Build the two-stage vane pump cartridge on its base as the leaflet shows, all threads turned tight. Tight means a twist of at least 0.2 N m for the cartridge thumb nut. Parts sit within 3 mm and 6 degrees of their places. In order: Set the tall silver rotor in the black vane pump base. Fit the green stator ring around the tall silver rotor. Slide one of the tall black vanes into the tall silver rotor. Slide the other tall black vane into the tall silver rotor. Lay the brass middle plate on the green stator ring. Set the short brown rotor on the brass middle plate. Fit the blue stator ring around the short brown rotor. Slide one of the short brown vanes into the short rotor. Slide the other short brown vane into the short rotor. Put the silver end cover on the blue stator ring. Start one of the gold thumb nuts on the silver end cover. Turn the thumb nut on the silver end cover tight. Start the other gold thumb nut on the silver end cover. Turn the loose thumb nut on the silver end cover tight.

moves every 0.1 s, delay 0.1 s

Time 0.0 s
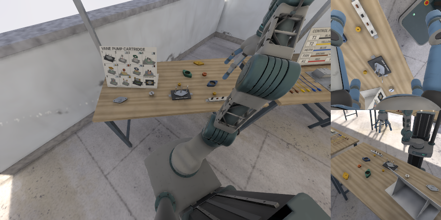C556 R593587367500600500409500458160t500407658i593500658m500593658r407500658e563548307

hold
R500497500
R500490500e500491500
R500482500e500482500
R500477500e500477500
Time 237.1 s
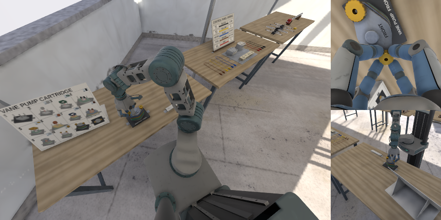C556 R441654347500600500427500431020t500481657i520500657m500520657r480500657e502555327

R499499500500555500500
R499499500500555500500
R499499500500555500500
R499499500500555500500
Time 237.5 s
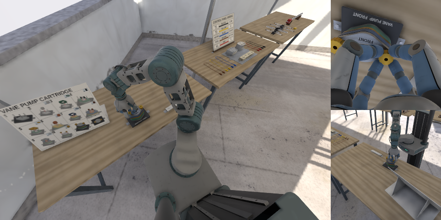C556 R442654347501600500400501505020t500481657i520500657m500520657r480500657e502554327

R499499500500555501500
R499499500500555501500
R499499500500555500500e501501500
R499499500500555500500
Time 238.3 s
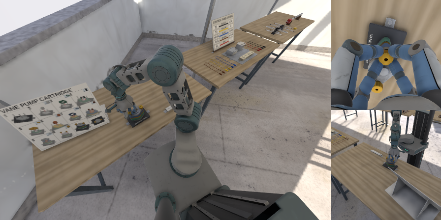C556 R441654347500600500508500600020t500481657i520500657m500520657r480500657e501554327

R500499500500556501500
R500499500500556500500
R500499500500548500500
R500500500500486500500
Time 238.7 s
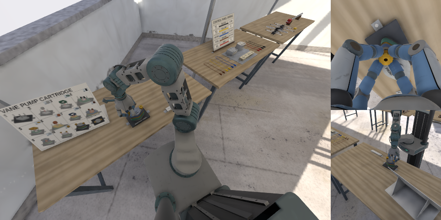C556 R441654347500600500574500567020t500481657i519500657m500520657r480500657e501553326

hold
hold
hold
hold
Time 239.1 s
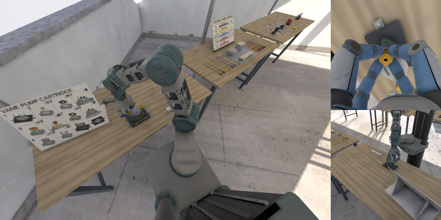C556 R441654347500600500553500585020t500481657i519500657m500521657r479500657e501553327

R500500500500513500500
R500500500500527500500
R500500500500529500500
R500500500500524500500
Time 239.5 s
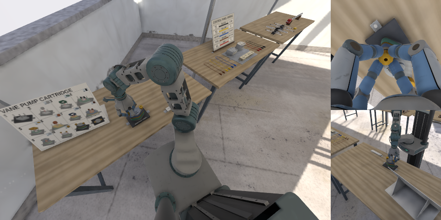C556 R441654347500600500575500566020t500481657i519500657m500520657r480500657e501553326

R500500500500514500500
R500500500500506500500
hold
hold
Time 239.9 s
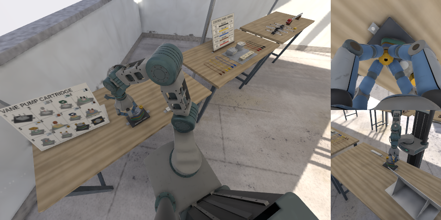C556 R441654347500600500583500556021t500481657i519500657m500521657r479500657e501552326

Rt500509496i484501492m500484492r516501492
Rt500503499i494500498m500494498r506500498
Rt500499500i501500500m500501500r499500500
Rt500497500i503500500m500503500r497500500
Rt500495500i505500500m500505500r495500500
Rt500482500i519500499m500517499r483500499
Rt500482500i520500499m500517499
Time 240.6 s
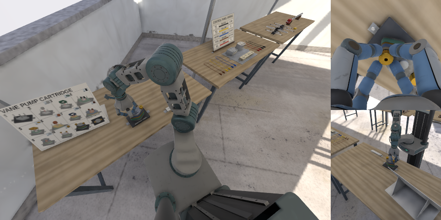C556 R441654347500600500583500556029t500477657i523500658m500525658r475500658e501552326

Rt500487500i515500500m500513500r487500500
Ri506500500m500508501r495500500
hold
R500499500
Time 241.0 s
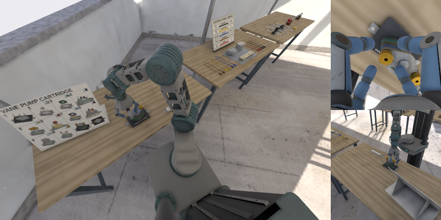C556 R441654347500600500583500555058t500461657i540500657m500539657r461500657e501552326

R500490500
R501481499501500502500
R503477497507500509500m500499500
R505477496512500515500
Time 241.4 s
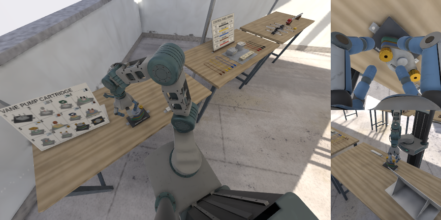C556 R441650347499600501583501555060t500461657i540500657m500540658r461500657e503551325

R507475495513500515500
R508475494512500513500
R507477494513500515500
R507480494514500517500
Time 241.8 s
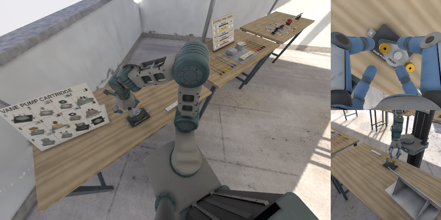C556 R444638345476595520582509556059t500461657i540500657m500539658r461500657e527547318

R507484495512500514500
R504487497508500509500
R501493498504500504500
hold
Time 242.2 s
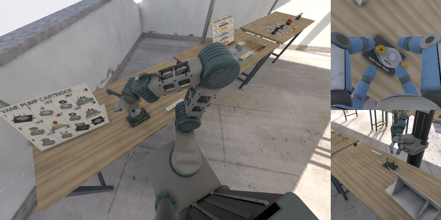C556 R445631344459585533580516558059t500461657i540500657m500539658r461500657e538548319

hold
R500500500
hold
hold
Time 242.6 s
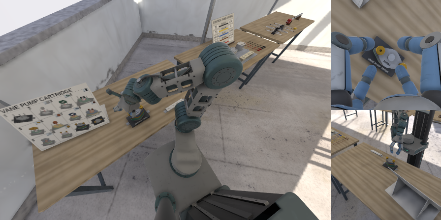C556 R445631344459585534580516558059t500461657i540500657m500539658r461500657e537548319

hold
hold
hold
hold
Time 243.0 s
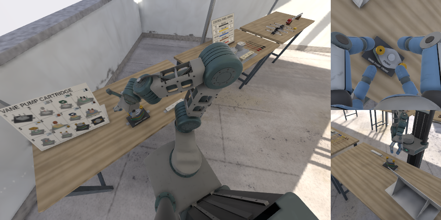C556 R445631344459585534580516558059t500461657i540500657m500539658r461500657e537548319

hold
hold
hold
hold
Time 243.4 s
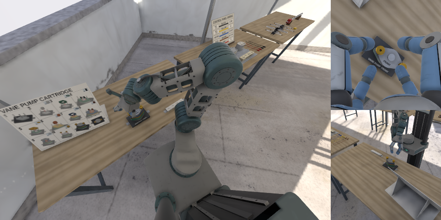C556 R445631344459585534580516558059t500461657i540500657m500539658r461500657e537548319

done
